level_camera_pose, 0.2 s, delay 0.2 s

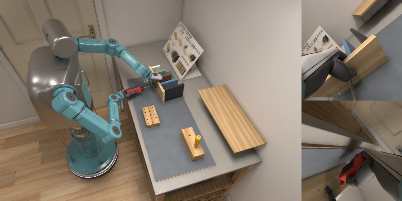R -108 1149 1025, 92 4 40, -36 50 79, 35, tips 6 21 123, 22 70 126, 5 74 126. L 49 1128 1055, 4 100 3, -91 5 -40, 9, tips 15 -39 122, 21 -62 126, 4 -63 126. Base. Camera 1219, 0 78 63, 100 0 0
R473787506592504540464550579035t500500500i500500500m500500500 L512782514504600503409505460009t500500500i500500500m500500500 B500500500

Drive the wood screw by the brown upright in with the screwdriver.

R474787506592504540464550579021t502530491i499480494m500486496 L510786513501600502409502460000t507460474i497534482m501522490
